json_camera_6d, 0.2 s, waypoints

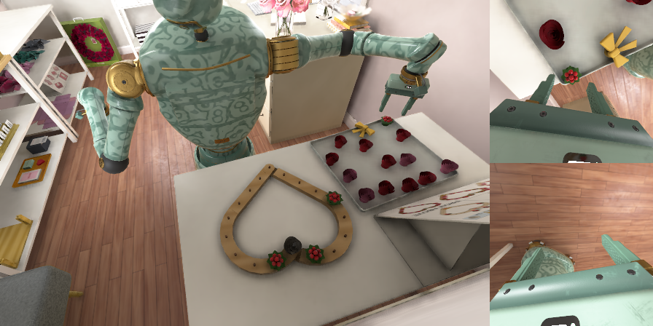R -613 -152 1084, -3 51 86, -51 -75 42, 110. L 530 -191 822, 5 63 78, -93 -25 27, 62. Base. Camera 1398, -6 -64 -77
{"right": {"position": [-0.613, -0.152, 1.084], "rotation": [-0.859, 0.426, -0.284, -0.511, -0.750, 0.420], "gripper": 0.110}, "left": {"position": [0.530, -0.191, 0.822], "rotation": [-0.365, 0.735, -0.572, -0.930, -0.254, 0.266], "gripper": 0.062}, "base": [0.000, 0.000, 0.000]}

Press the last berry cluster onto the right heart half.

{"right": {"position": [-0.613, -0.152, 1.084], "rotation": [-0.854, 0.434, -0.286, -0.519, -0.748, 0.414], "gripper": 0.110}, "left": {"position": [0.530, -0.191, 0.822], "rotation": [-0.364, 0.736, -0.571, -0.930, -0.254, 0.266], "gripper": 0.062}, "base": [0.000, 0.000, 0.000]}
